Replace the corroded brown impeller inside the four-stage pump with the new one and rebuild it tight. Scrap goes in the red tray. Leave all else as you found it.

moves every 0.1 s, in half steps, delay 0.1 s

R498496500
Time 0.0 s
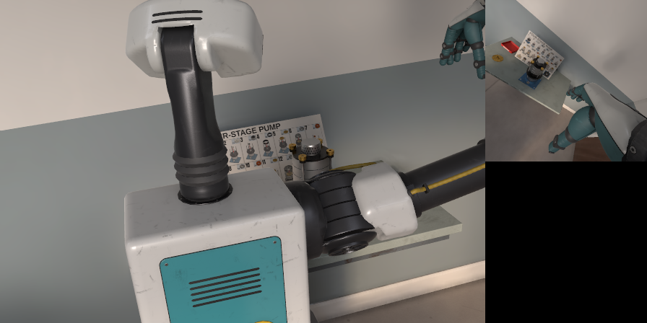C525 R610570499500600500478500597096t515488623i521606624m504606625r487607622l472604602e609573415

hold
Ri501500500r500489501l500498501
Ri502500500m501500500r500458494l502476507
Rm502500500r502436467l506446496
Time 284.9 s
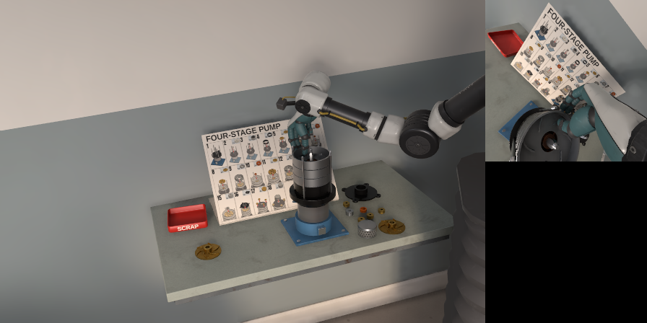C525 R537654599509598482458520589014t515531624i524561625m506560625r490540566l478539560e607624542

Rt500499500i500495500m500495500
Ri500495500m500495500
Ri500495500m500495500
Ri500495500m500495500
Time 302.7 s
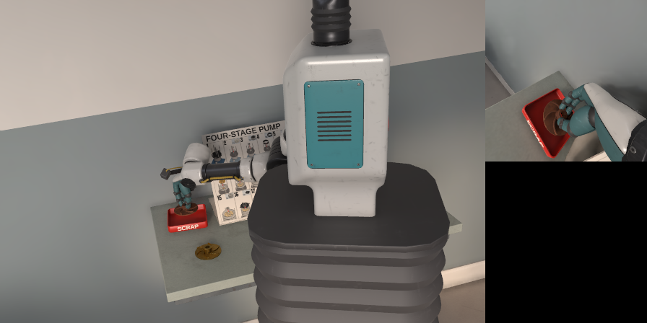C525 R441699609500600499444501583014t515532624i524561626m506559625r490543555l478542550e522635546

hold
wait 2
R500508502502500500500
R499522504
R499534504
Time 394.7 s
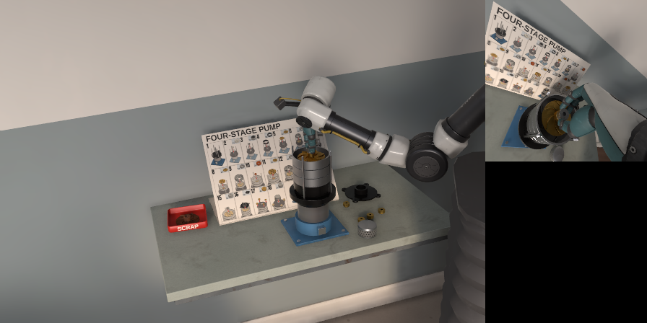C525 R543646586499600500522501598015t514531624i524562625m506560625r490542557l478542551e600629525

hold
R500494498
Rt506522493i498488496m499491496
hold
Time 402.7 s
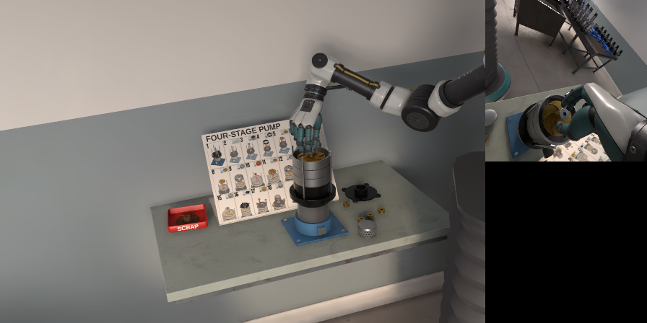C525 R542646586500600500454500411030t515524624i523569626m506569625r490540566l479539559e610612560

hold
hold
hold
hold
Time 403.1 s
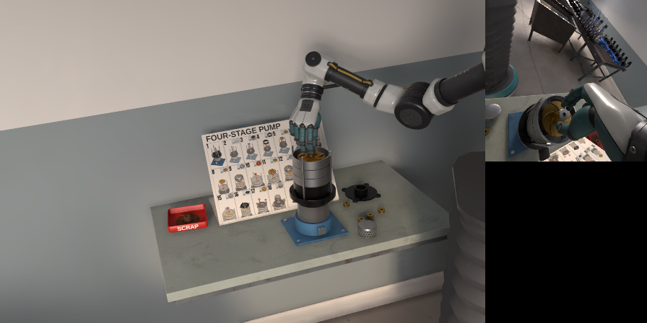C525 R543646586500600500456500410030t515524624i523569626m506569625r490540566l479539559e610611560

hold
R499498496
hold
hold
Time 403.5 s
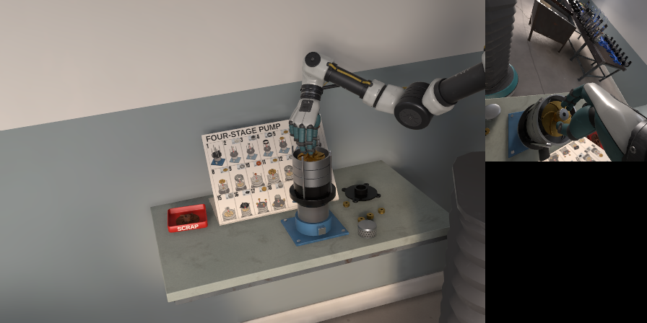C525 R542646586500600500456500410030t515524624i523569626m506569625r490540566l479539559e609611559

hold
R503496496500498500500t500505500i501494500m500496501
hold
Rt500505500i500494500m500495500
R501496496500502500500t500505500i500495500m500494500
R501496496500510500500t500503499i499498499m500498499r500500499
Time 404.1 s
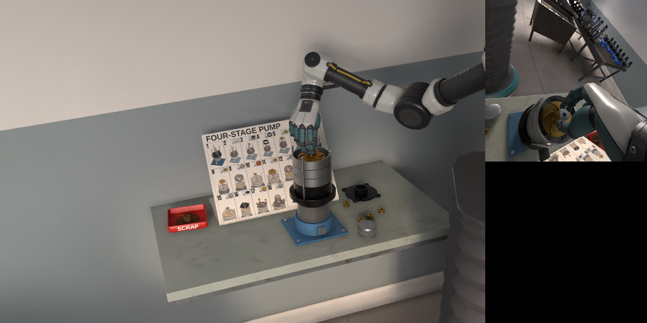C525 R542646586500600500456500410021t515528625i524563626m506565625r490540566l479539559e609611559

R503496496500522500500t501510497i499495498m500496498r500500497l500501498
R502496498502554500500t502517495i499492497m499495497l501500497
R502496498502588500500t502518494i499492497m499494497r500500497l501501497
R503494496500608502500t503519494i499490497m499493497r500500497l501501498
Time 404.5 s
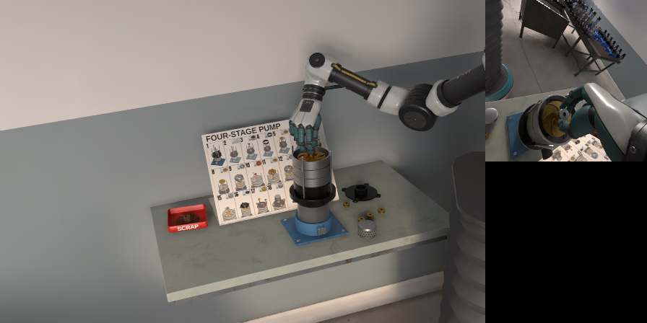C525 R542647586501600500436501423017t515530624i524562625m506562624r490540564l479539557e620616561

R501494494500614502500i498489497r500500497l501500498
R499496494500614502500t504520493i498488496m500491497r500500497l500500498
R499496494500612500500t504522492i497487495m500490496r500500497l500500498
R499494496500614500500t505524491i497487495l500500498
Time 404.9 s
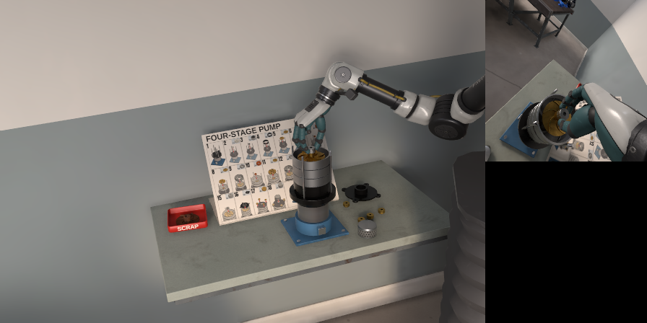C525 R542647586500600500401500488016t514530624i524561625m506561624r490540561l479540554e634625557

R499494496500616500500r500501497l500501498
R499494496502614500500l500501498
R499494496502614500500
R499494496500616498500r499501498l500501499
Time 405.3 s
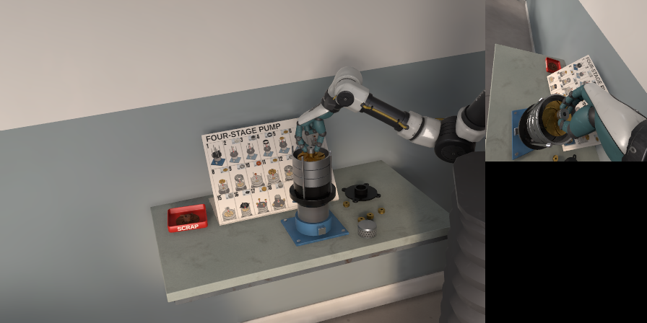C525 R542647586499600499420500560015t514531624i523562625m506561624r490541557l479541552e625635539

R499494496500614498500
R499494496500616498500
R499494496500614498500
R498494498500616498500
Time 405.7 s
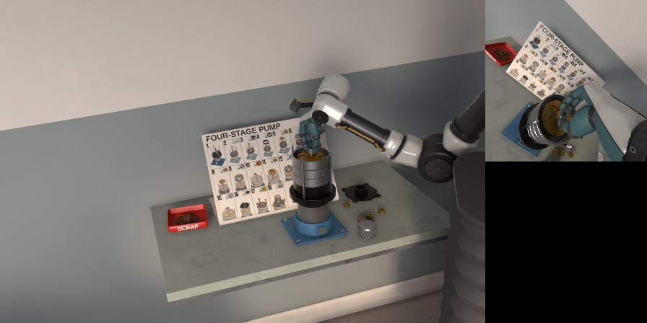C525 R543647586499600500485500599015t514531624i523562625m506561624r490542556l478542551e608633526

R498494498501606496500
R499494496501572496500
R499494496500532498500
hold
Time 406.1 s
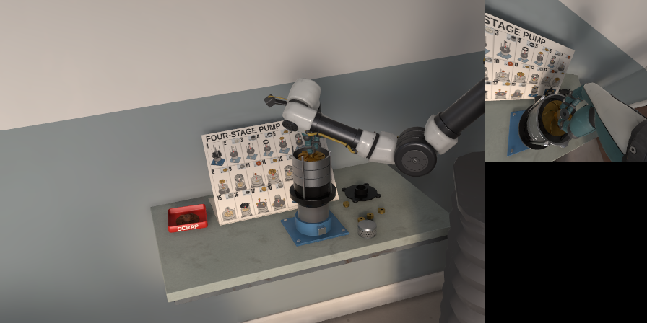C525 R542647586500600501543500590015t514531624i523562625m506561624r490542556l478542551e597627525

hold
Rt504518494i499490497m500493497r500501500
Rt501506499i500496499m500498499
R498494498498496500500t500499500i500501500m500501500r500499500
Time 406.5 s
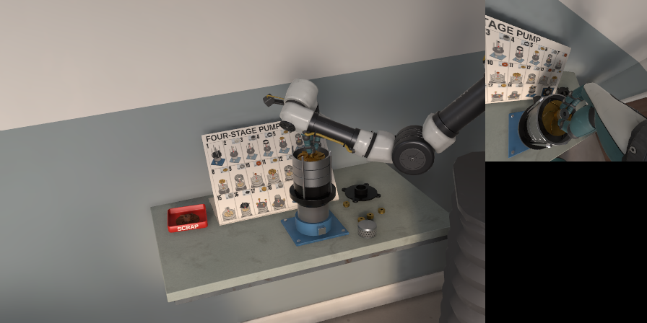C525 R542647586500600500543500590016t514531624i524562625m506561624r490542556l478542551e597626525

R498494498500484500500t500497500i499503500m500503500r500499500
R500494498500450500500t500495500i499505500m500505500
R501496496500412498500t501495500i500506500m500507500r500500503l500499501
R503498496500392498500m501507500r500499504l501498505
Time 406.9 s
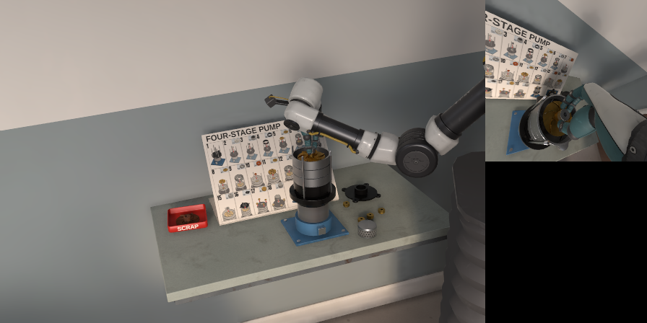C525 R542646586500600500515500599026t514526624i523567625m506566624r490541557l478541551e603631525

R503498496500384500500t501498500m501503501r500499507l500499504
R502496498500386500500l500499503
R502496498500384500500r500500504l500500502
R501496496500384500500r500500502
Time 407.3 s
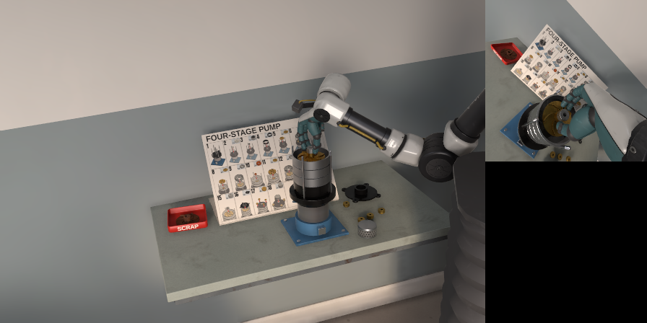C525 R542646586501600500441500581031t515524624i523570625m507570625r490540564l478540556e620636534

R501496496498386500500r500500502l500500502
R501496496498386500500
R503498496498386502500l500500502
R502498498498386502500r500500501
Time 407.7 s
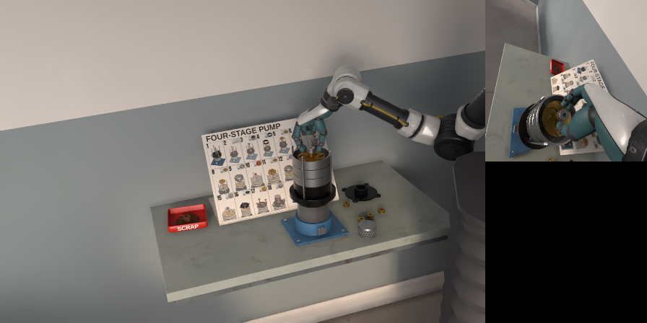C525 R542646586501600501401501517031t515524624i523570625m507570625r490540565l478540558e633628553

R500496500498386500500l501500501
R500494500498388500500
R500496498498386500500l501499501
R500496498498386502500
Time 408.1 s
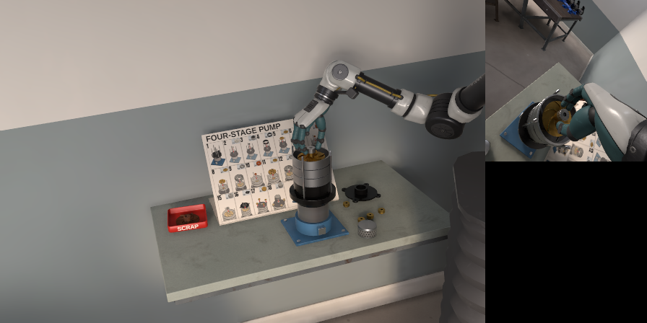C525 R542646586501600501417501444031t515524624i523570625m507570625r490540566l479540559e625619561

R499496496498392502500
R499494496500428500500
R501494496500468500500
hold
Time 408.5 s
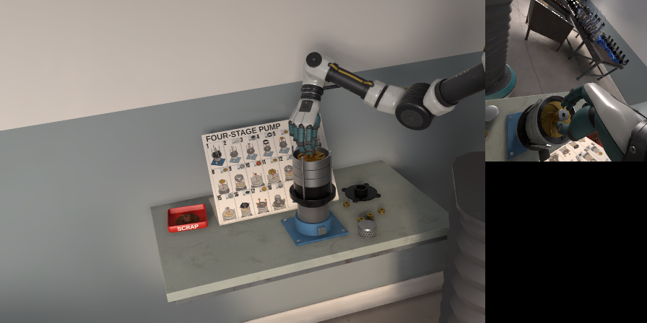C525 R542646586500600500456500410031t515524624i523570625m507570625r490540566l479539560e609611559

hold
hold
hold
Rt500505500i500495500m500495500
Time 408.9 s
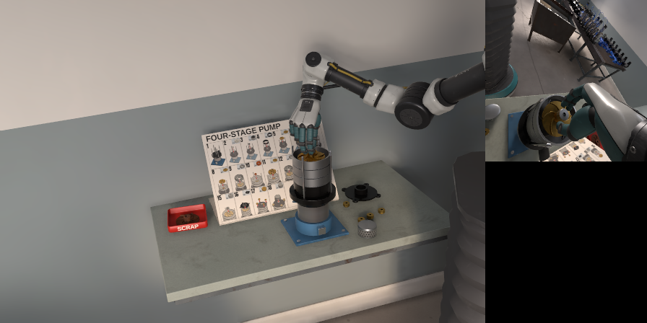C525 R542646586500600500456500410031t515524624i523570625m507570625r490540566l479539560e609611560

R501496496500498500500t500509500
Rt500504500i500495500m500494500
R503496496502502500500t500498500i500495500m500495500
R503496496502510500500t501510497i500495498m500495498r500500499l500500499
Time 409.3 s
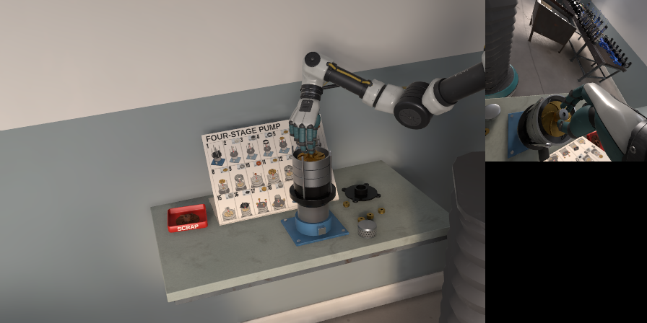C525 R542646586500600500456500410021t514527624i523564626m507563626r490540566l479539560e609611560

R503496496500522500500t503527490i498488495m499489494r500500497l500500498
R502496498500554500500t505537485i498483493m499484492l501500497
R501496496500588500500t506536484i497483493m499484492r500500497
R503496496500608500500t506537483i497481493m499483492r500500497l501501497
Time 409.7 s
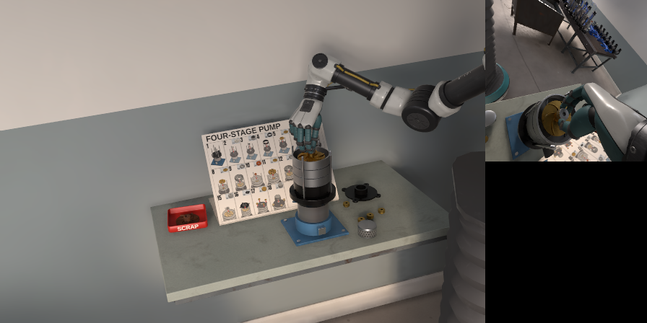C525 R542646586500600500429501429015t514531624i524562624m507561624r490540563l479539557e620616561

R501496494500614500500t506538481i496480492m498482491r500500497
R501496494500614500500t507539479i497479491m498481490r500500497l500500498
R499496494502614502500t508537482i498480492m500482491r500500497l500500498
R499496496502614502500t508533485i499481493m504487494l500500498
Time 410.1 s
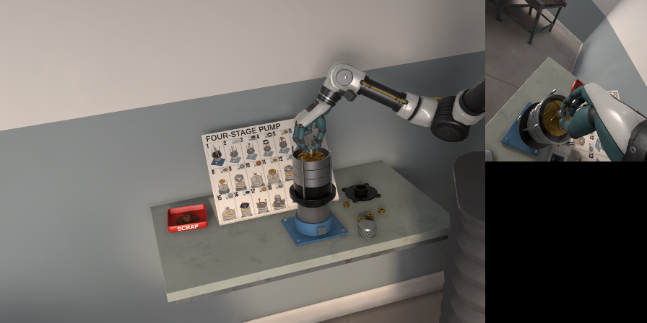C525 R543646586500600500400500497011t511533623i523562625m501556623r490540560l479539554e634625557

R497496495500616500500t509530487i498484494m505492496r500501497l500501498
R498496491498616500500t508524490i496487495m501492496l500501498
R496496491498616500500t508519493i496489496m500495497
R495496493500616500500t509514495i496491497m500496498r500501499l500501499
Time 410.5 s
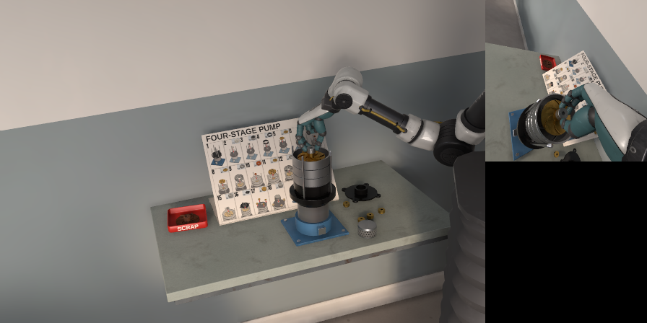C525 R543646586499600500426500568012t509533623i526562625m506559624r490541557l479541552e625635540

R495496495500614498500t511512497i496492498m500497499l500501499
R496496497500614498500
R498498498498616498500t512518495i497488496m500492497r499501499
R499498496498616498500t512522492i498487495m500490495
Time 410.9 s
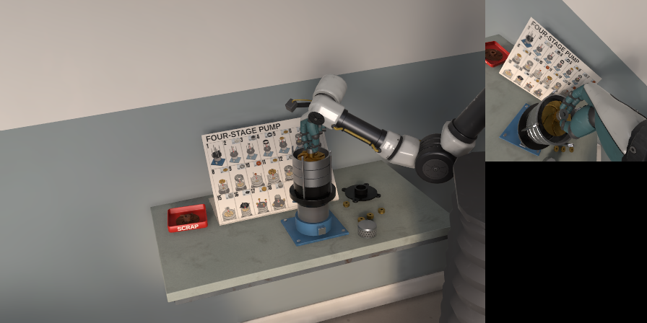C525 R543646586499600500493500600014t509532623i523561625m506561624r490542557l478542551e608633527

R497496495500610498500t514522492r499501499
R497496495500572498500m500492496r500501499
R497496495500534498500t517521492
Rt519521492m499490496
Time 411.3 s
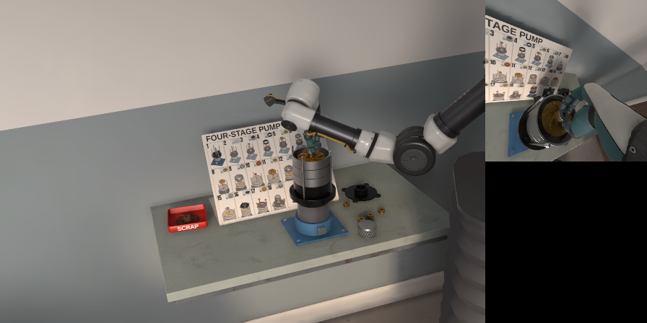C525 R543646586499600501543500590012t506533622i524560625m506561624r490543556l478542551e597627525

hold
Rt521521492i497488495
Rt511511498i498494498m500496498
Rt499500500i500499500m501501500
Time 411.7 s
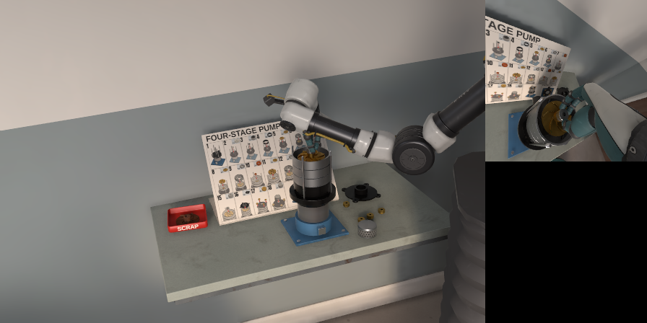C525 R543646586500600501543499590012t506534622i524561625m505560624r490543556l478542551e597626525

Rt500498500i500502500m501503500
Rt500496500i500504500m501505500
Rt504489501i500511500m500511500r500499502l500499501
Rt508479501i501520500m500521500r500498506l501497503
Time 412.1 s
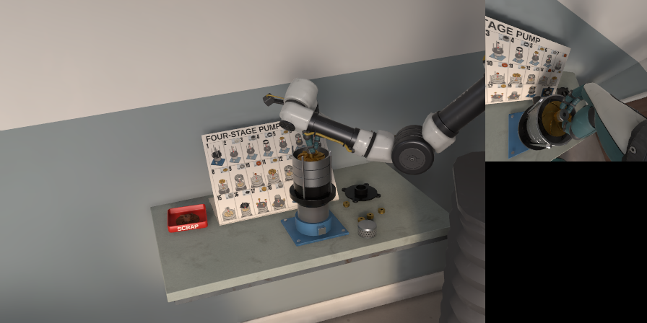C525 R542646586500600501544500590022t505529623i524566625m506566624r490542556l478541551e597626525

Rt509482501i499515500m500517500r500499504l501498505
Rt506490501m500509501r500499503
Rt503498501i499501500m500500501r500499505
Rr500499505l500501503
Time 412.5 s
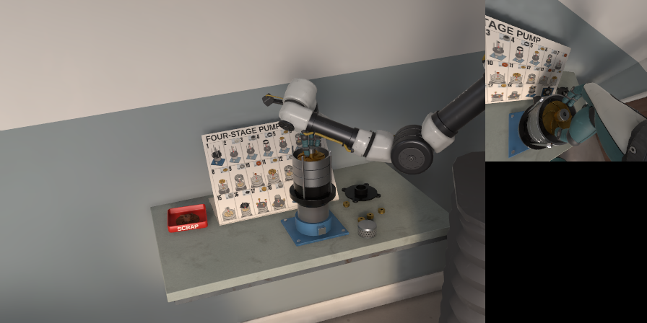C525 R542646586500600500544500590054t514512624i524580625m506582625r490540561l479539556e597626525

Rt501501500l500500503
Rr500500502
R501486496500494500500
R501472496500484500500l500500501
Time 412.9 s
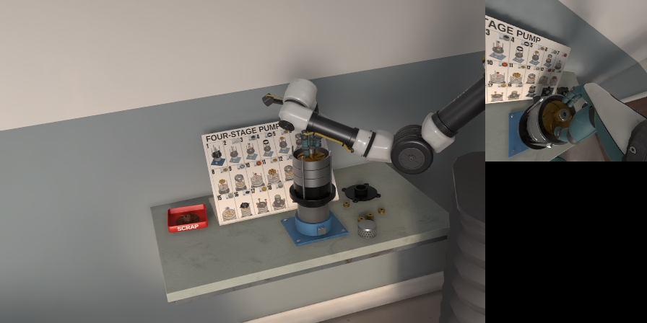C525 R542646586500600500543500590052t515513624i524580625m506580625r490540566l478539558e597626525

R507450503500474500500
R521432516500466500500
R543438541500464500500
R570470569500466500500
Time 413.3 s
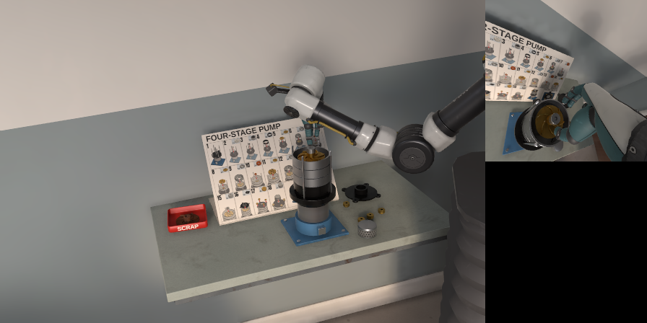C525 R546635589500600500523500597052t515513624i524580625m506580625r490540566l478539559e600627530

R589512588500470500500
R594538594500470500500
R584560583500468500500
R572580569500468500500
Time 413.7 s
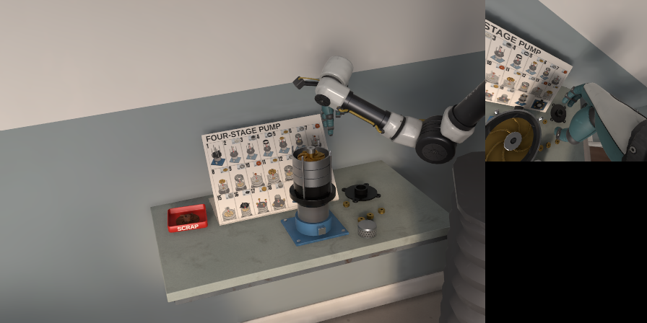C525 R563642607500600500502500600052t515513624i524580625m506580625r490540566l478539559e626630549

R562600559500468500500
R555610551502470502500
R552614549502472502500
R552618549500472502500
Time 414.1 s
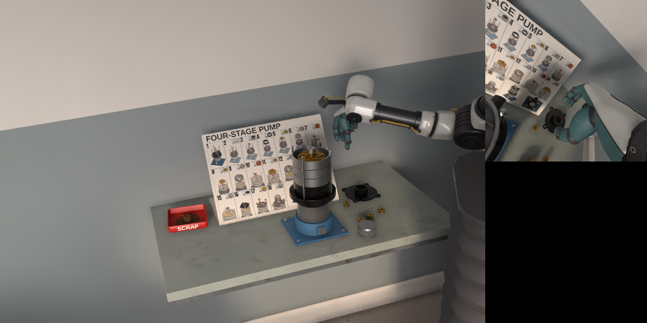C525 R574663618500600500481500598052t515513624i524580625m506580625r490540566l478539559e650627556

R551620553500472500500
R549618550502472500500
R548616548502472500500
R546610546502472502500
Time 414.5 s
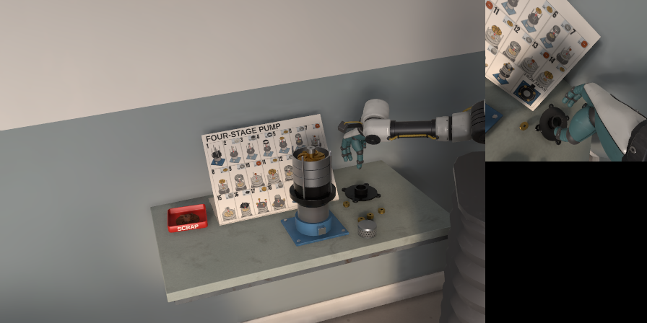C525 R584686628501600500463501593052t515513624i524580625m506580625r490540566l478539559e657626556

R537592538502478502500
R524570523502486500500
R511544508
R502520500500498500500
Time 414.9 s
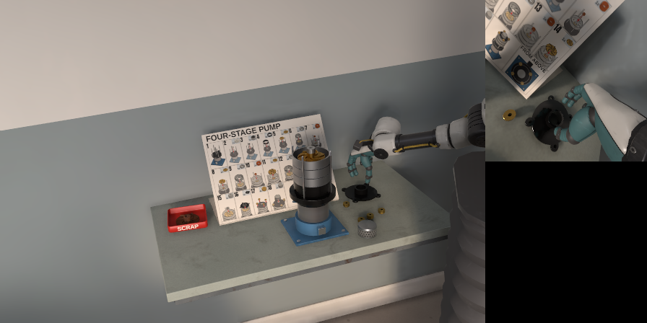C525 R589701634500600500453500588052t515513624i524580625m506580625r490540566l478539559e652628555

hold
hold
hold
hold
R500516498
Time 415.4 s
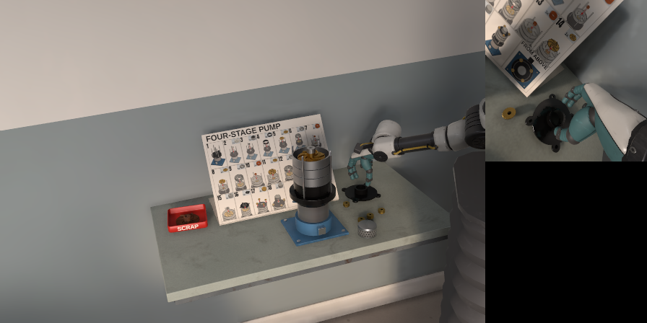C525 R590702634500600500452500588052t515513624i524580625m506580625r490540566l478539559e652628555

R500532498
R499542496
R499534496
R501520496
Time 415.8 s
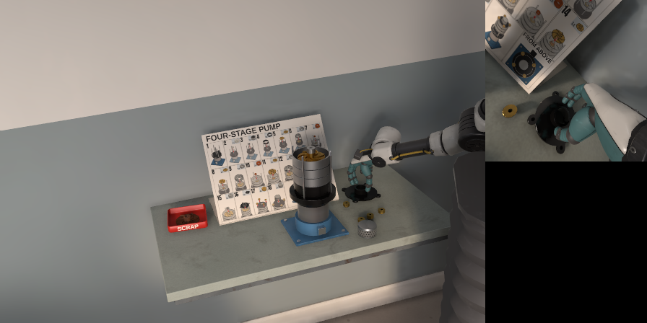C525 R589709634500600499452500588052t515513624i524580625m506580625r490540566l478539559e646630553

hold
hold
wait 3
R500494500
hold
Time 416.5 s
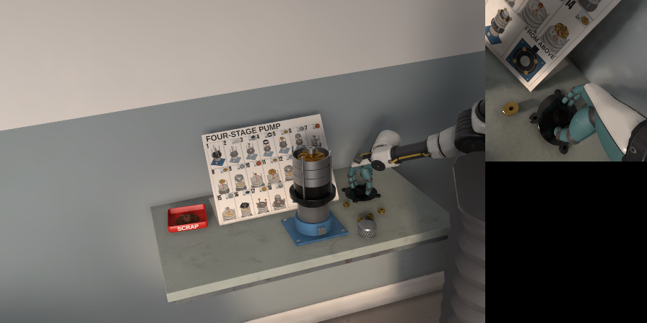C525 R590710634500600500452500588052t515513624i524580625m506580625r490540566l478539559e645630553

hold
hold
Rt500505500i500495500m500495500
hold
Rt500505500i500495500m500495500
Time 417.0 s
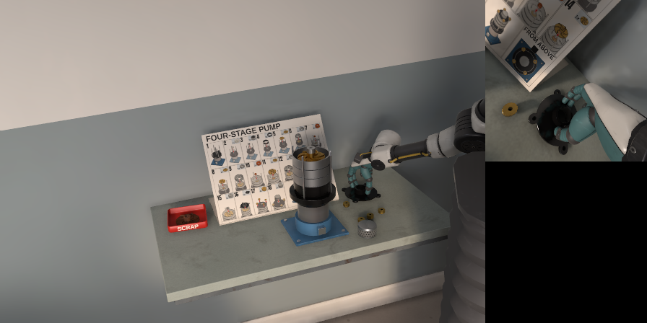C525 R590710635500600500452500588048t515515624i524578625m506578625r490540566l478539559e645630553

Rt500504500i500496500m500495500
Rt500504500i500496500m500495500
Rt500499500i500496500m500495500
Ri500496500m500499500
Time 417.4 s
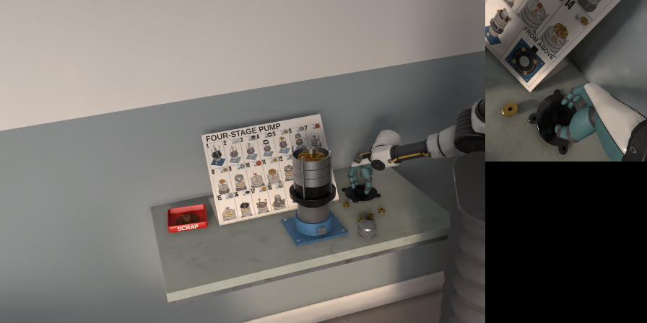C525 R590710635500600500452500588040t515517624i524572625m506572626r490540566l478539559e645630553

Rt501512498i499495499m500494498r500500499
Rt502527494i499490498m500489496r500500497l501500498
Rt503532491i498487496m500486494
R500494498t502525494i499489497m500489496r500500497l501501497
R500486498t502525494i498488497m499487496r500500497
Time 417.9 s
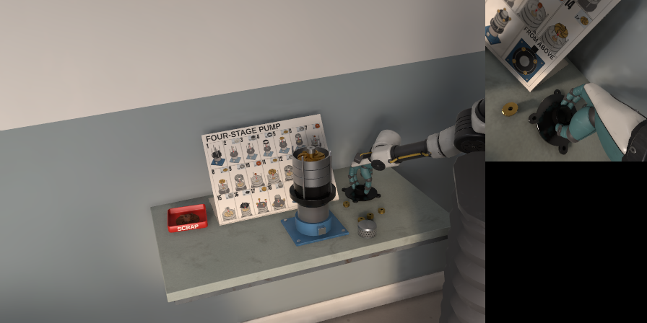C525 R590710634500600500452500588036t515520624i524571625m506571625r490540563l479540557e645630553

R500478498l501500498
R498468498t502527493i498487497m500486496r500500497l500500498
R498464498t503530491i498485497m500485495l500500498
R499466496t503533489i498483495m500483493r500501497l500500498
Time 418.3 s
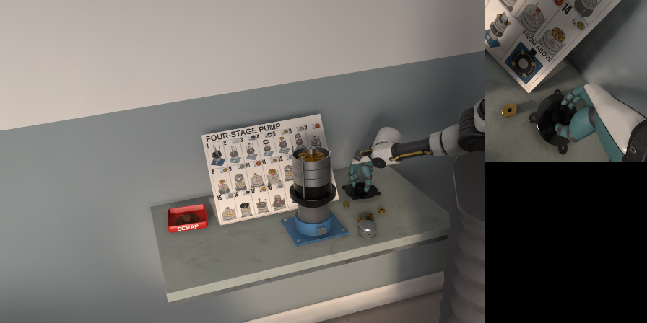C525 R589706635500600500452500588035t515520624i524571625m506571626r490540560l479540554e648629554

Rt503535488i498482495m500482493l500501498
Rr500501498l500501498
Rl500501498
hold
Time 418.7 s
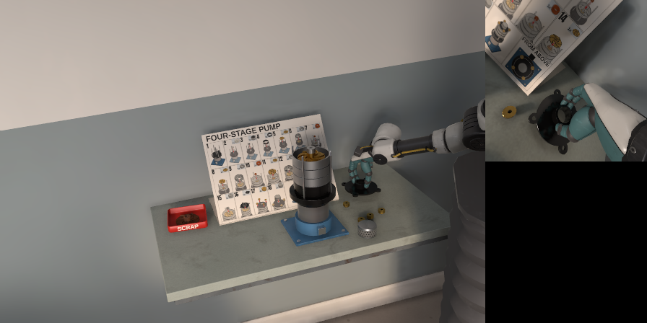C525 R590705634500600500452500588035t515521624i525571625m507571625r490541557l478541552e650629554

R498484498r499501499l500501499
R498464498
R495432493
R487404483r500502499
